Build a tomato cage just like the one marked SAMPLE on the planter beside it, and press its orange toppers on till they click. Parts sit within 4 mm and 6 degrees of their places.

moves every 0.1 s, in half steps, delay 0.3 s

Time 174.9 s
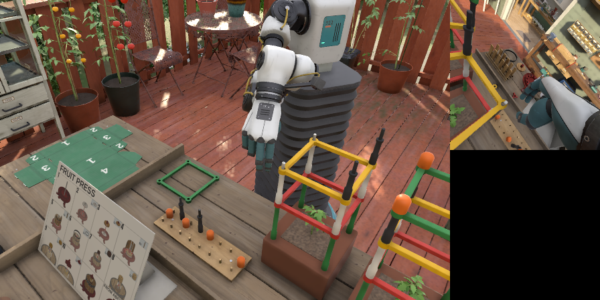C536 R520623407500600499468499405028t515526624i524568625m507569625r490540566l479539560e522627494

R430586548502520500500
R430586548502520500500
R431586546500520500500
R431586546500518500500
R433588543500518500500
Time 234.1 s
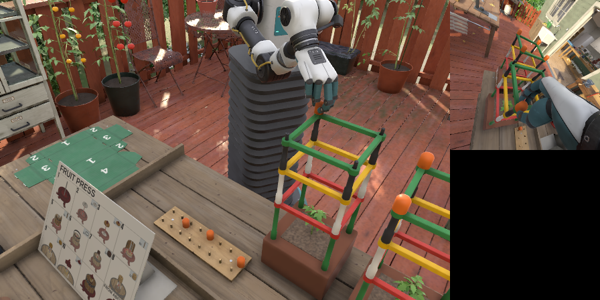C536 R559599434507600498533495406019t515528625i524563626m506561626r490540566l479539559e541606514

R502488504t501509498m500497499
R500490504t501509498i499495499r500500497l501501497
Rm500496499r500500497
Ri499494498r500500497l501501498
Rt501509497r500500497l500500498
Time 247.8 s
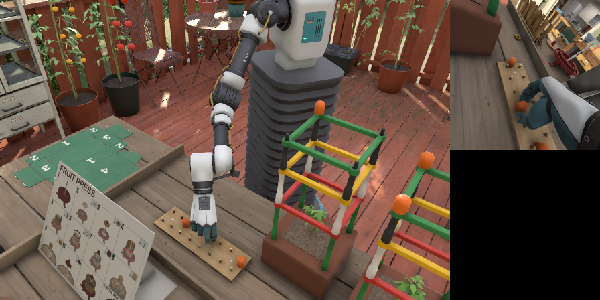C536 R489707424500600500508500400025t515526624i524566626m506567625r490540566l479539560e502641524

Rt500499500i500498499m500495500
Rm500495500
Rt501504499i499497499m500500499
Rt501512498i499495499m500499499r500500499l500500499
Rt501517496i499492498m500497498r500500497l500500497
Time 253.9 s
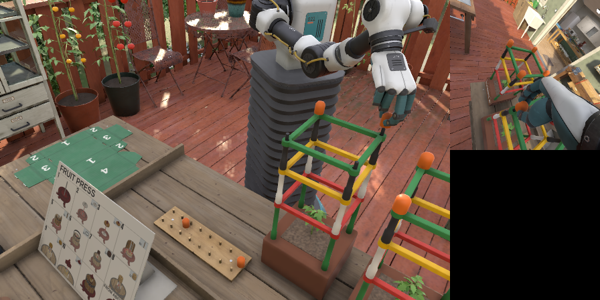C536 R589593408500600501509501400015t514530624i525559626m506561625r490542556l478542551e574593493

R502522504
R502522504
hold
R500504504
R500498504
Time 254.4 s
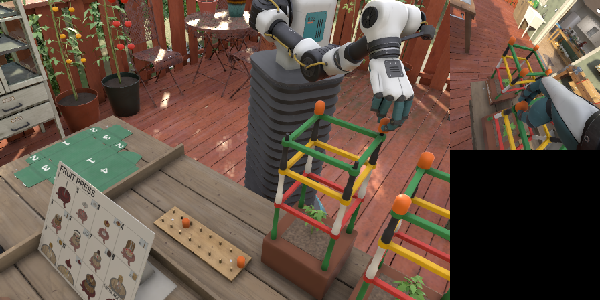C536 R590598409500600501509501400015t514530624i525559626m506561625r490542556l478542551e574597495

hold
R502498502
hold
hold
Rt501509498i499495498m500497499
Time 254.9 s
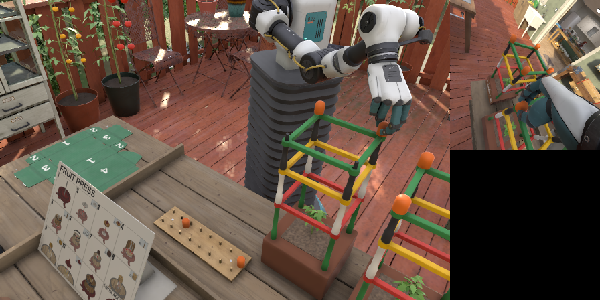C536 R590599409500600501509501400015t514530624i525559626m506561625r490542556l478542551e574598495

Rt501500500i500499500m500499500
Rt500498500i500502500m500502500
Rt500496500i500504500m500504500
Rt500493500i500512500m500509500r500499502l500499501
Ri499510500m500508500r501497503l500499504
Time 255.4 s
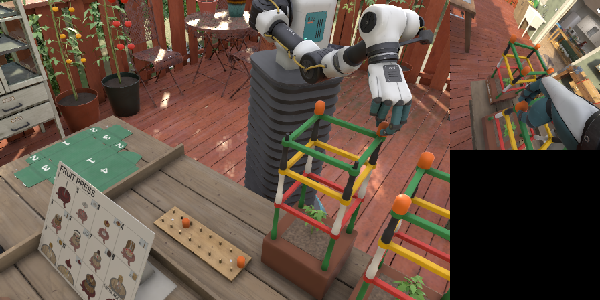C536 R590599409500600501509501400019t514527625i525561626m506562625r490542556l478542551e574597495

Rt501498500i499506500m500505500r500499506l500499503
Rr500500504l501499505
Rr500499503l500500503
Rt500501500i500499500r500500502l500500503
R500494504r500500502l500500502
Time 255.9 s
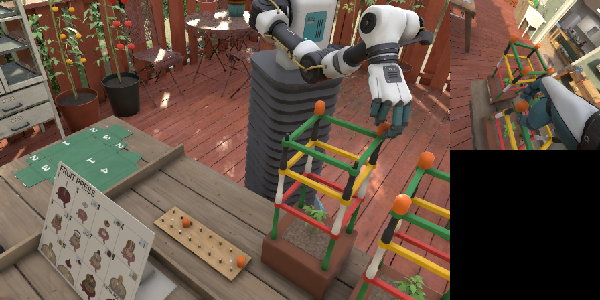C536 R590599409500600501509501400033t515522625i524571626m506570625r490540562l478540556e574598495

R500490506r500500502
R498482506r500500502
R500472506
R500466504r500501501l501499501
R502466502
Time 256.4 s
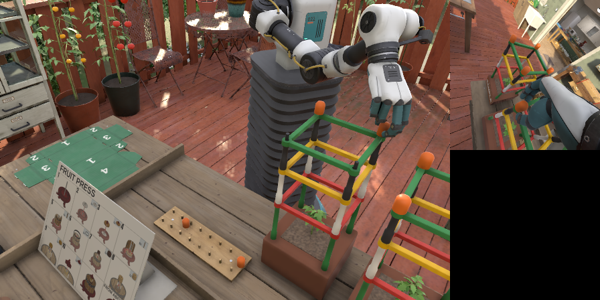C536 R589598409500600501509501400032t515523625i524570626m506570625r490539565l478540558e574597495

R502470494r500500501
R503478482
R504484474
R504494474
R503500482
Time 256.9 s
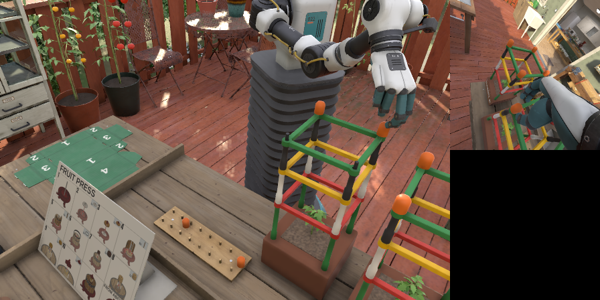C536 R589592408500600501509501400032t515523625i524570626m506570625r490540566l479539560e573591493

R501506492
R502508500
R502512502
R502516502
R502520500
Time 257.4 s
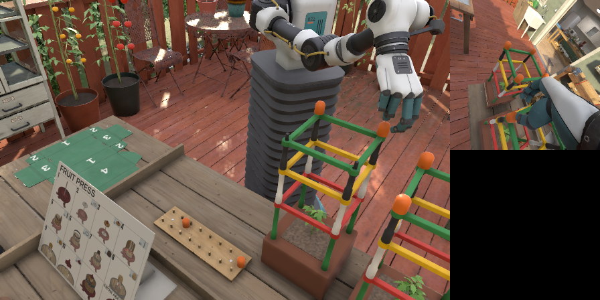C536 R590592403500600501509501400032t515523625i524570626m506570625r490540566l479539560e572587492

R502530500
R502538496
R502540496
hold
Rt501500500
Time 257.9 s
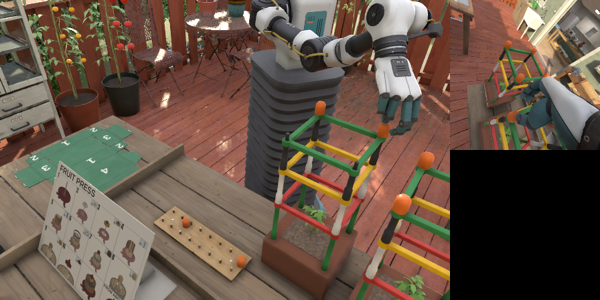C536 R590594403501600500509500400032t514523624i524570626m506570625r490540566l479539560e572587492

R504538494
hold
Rt500498501
Rt500498502
Rt500497502
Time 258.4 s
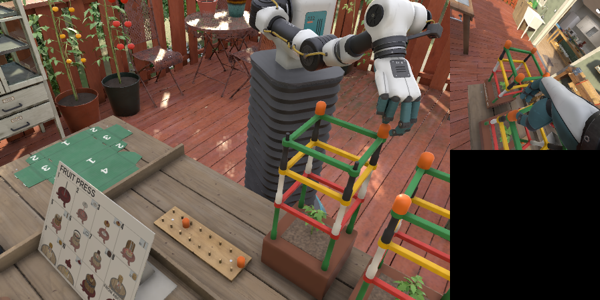C536 R590594403501600500509500400030t516525623i524570626m506570625r490540566l479539560e572587492

R504526498
R504516500t499497502
R504502502
R504492504
R503486512
R502482520
R501486532t500501499
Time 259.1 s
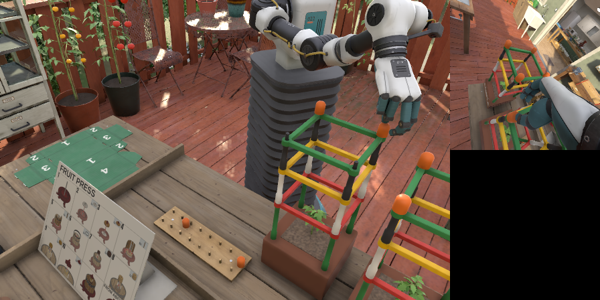C536 R590593403500600502509502400033t515522625i524570626m506570625r490540566l479539560e572586492

R499498538t500502499
R499516532
R500528520
R501530510
R502524504
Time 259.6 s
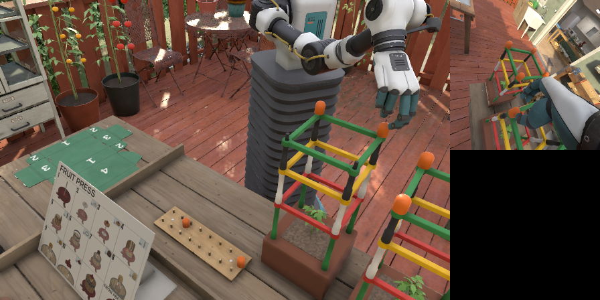C536 R589593409500600500509500400032t515523625i524570626m506570625r490540566l479539560e574593493

R502514504
R502506504
hold
hold
hold
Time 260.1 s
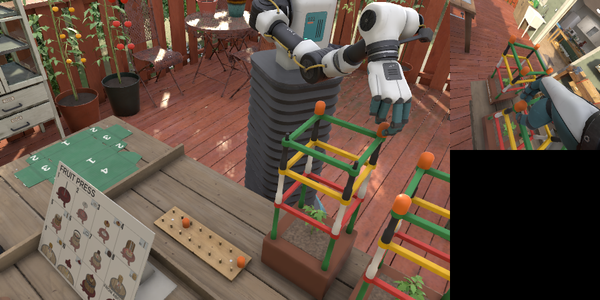C536 R589598409500600501509501400032t515523625i524570626m506570625r490540566l479539560e574598495

R502498502t500506500i500494500m500496501
hold
R502498502t500506500i500493500m500495500
Rt500505500i500493500m500494500
Rt500505500i500493500m500494500
Rt500500499i499499499m500494499
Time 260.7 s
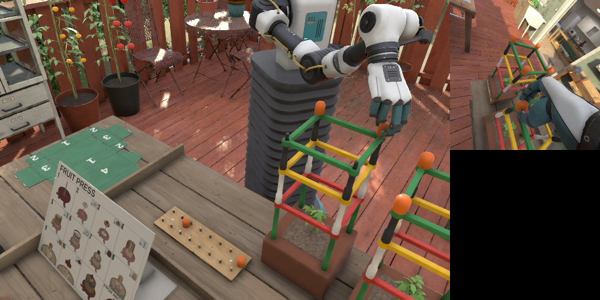C536 R590599409500600501509501400020t515529625i524564626m506566626r490540566l479539560e574598495

Rt500505499i499496499m500498499
Rt501511497i499494498m500497498r500501498l500500499
R500492502t501516496i499492498m500496498r500500497l500500497
R500488502t501512497i499494498m500496498r500500497l501500497
Rr500500497
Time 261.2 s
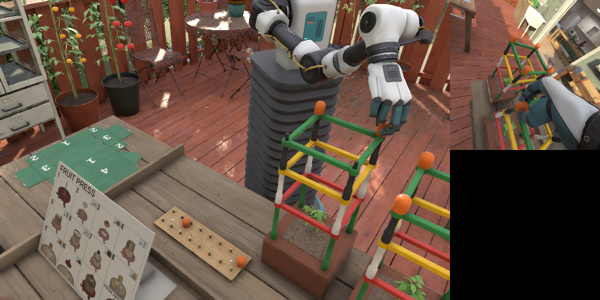C536 R590599409500600501509501400017t515529625i524561626m506562626r490540566l479539559e574598495

R502492504i499493498r500500497l501501497
Rt502512497r500500497
Rm500495498r500500497l500500498
Rr500501497l500500498
Rt502513496l500500498
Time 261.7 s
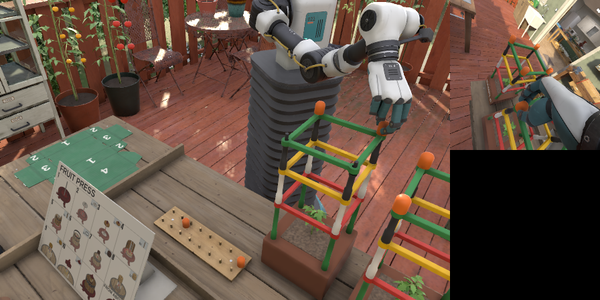C536 R589598409500600501509501400016t515530625i525560626m506562625r490540560l479540554e574597494

Ri498493498r500501498l500501498
hold
Rr499501499l500501499
R502498504r499501499l500501499
R502504504
